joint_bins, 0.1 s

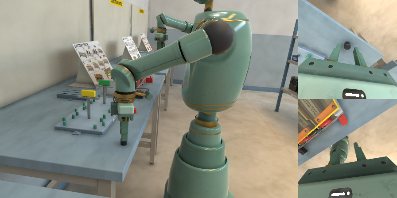R joints 112 88 -91 130 144 -125 106, 326 -380 230, -1 0 -100, -32 -95 0, 40. L joints 54 94 -73 101 108 -75 -130, 333 546 39, 0 0 -100, -35 94 0, 40. Torso joints 343. Base. Camera 153 1243 397, 14 -94 -30, -99 -16 5

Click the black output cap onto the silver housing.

128 128 128 128 128 128 128 92 127 125 127 125 127 130 127 93 128 128 128 128
